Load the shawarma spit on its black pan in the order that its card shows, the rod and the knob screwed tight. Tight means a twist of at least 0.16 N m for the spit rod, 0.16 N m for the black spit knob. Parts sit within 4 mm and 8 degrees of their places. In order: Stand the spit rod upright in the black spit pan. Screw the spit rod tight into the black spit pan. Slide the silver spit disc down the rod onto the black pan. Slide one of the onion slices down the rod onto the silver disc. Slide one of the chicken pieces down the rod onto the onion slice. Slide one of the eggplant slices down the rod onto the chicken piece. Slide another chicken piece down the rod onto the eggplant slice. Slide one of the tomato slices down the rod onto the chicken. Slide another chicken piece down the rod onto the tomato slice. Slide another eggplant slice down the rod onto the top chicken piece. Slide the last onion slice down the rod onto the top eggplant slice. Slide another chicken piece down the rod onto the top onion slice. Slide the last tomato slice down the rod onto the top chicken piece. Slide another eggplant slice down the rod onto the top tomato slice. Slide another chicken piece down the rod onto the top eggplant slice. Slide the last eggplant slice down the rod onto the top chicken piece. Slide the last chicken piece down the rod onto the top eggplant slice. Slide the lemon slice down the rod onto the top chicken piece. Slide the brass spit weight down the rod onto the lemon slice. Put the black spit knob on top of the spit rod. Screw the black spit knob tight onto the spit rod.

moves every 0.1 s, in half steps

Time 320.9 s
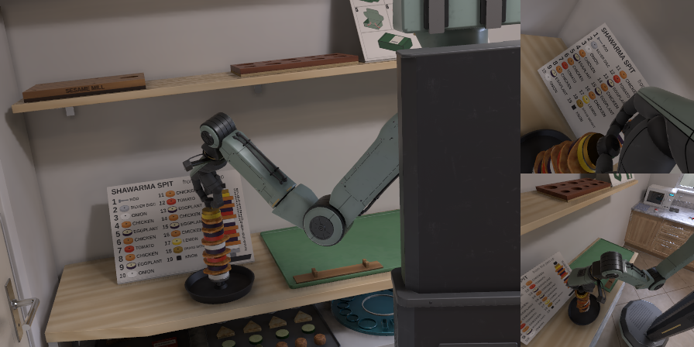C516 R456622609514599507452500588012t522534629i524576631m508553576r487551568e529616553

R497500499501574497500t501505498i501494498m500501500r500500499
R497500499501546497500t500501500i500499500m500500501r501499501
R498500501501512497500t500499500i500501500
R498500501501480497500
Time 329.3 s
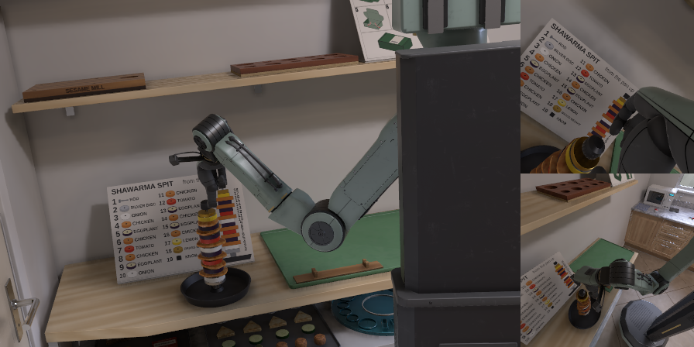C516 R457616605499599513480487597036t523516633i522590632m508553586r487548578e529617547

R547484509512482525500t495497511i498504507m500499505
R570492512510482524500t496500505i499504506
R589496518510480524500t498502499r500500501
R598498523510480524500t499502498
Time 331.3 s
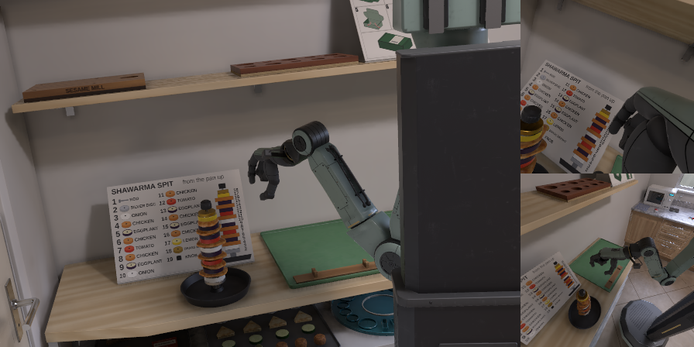C516 R488613612463591520463466587038t519517639i520596640m508553589r487549580e569637542

done
